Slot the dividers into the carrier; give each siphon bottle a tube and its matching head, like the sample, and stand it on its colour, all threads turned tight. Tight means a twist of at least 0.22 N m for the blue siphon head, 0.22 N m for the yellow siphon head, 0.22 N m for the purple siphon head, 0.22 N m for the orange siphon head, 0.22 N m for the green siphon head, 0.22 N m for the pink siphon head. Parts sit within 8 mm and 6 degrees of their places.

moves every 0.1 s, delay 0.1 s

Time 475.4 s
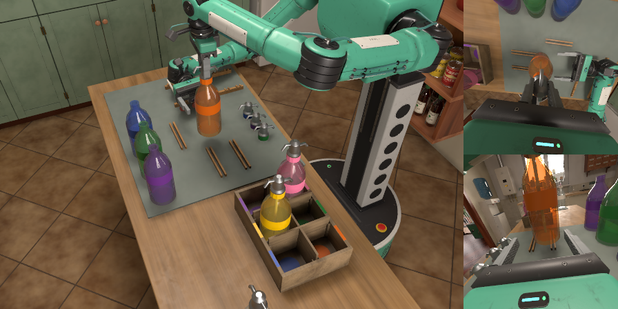C545 R475730539547505412412501453097e519737650 L480684521499600500466500594027e552637460

R502504514515501507500 L515480437e531495467
R502504514515501507500 L516483436e531496469
R503504512515500507500 L516487435500499501500e532500470
R503504511515500508500 L517492434e531504472
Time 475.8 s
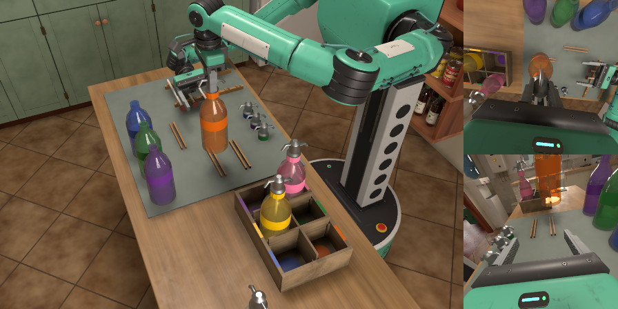C545 R475732545544528415411502454097e515730659 L486677493499600500466500594027e566634445

R503504512516501508500 L517496434e530506475
R502503513516501507500 L516497435e528506479
R502504514515500507500 L516497435500499500500e527508481
R502503513515500507500 L516497435e525506484
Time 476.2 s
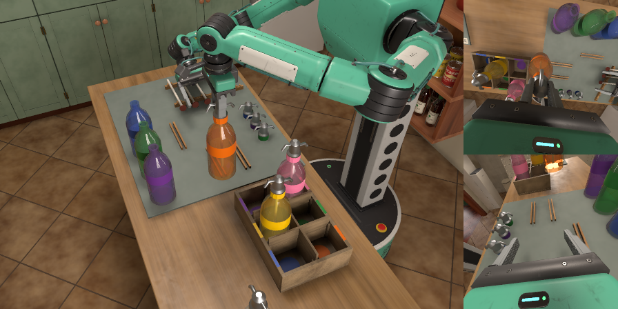C545 R476734549540549422410502456097e511723665 L491676468498600500465499594027e580636433

R502503514515501508500 L516497435e522505487
R502503514515501508500 L516497436e520506489
R502503514516500507500 L517496437e517506491
R502503514516500507500 L518496437e514504493
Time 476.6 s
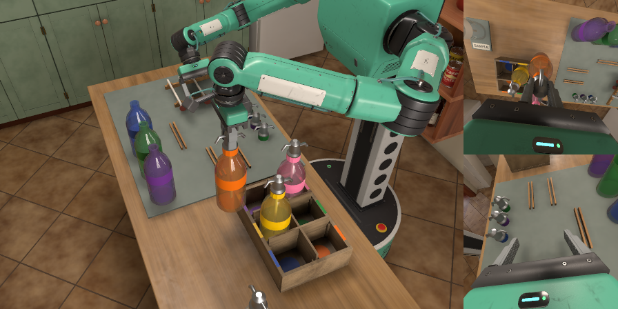C545 R476736556531571437410502457097e507716669 L498676436499600500464500593027e591639426

R502503514515501507500 L520497437500499500500e513502495
R502502515515501507500 L524497439e513501495
R502502515515500507500 L533496451
R502501516515500507500 L543496465
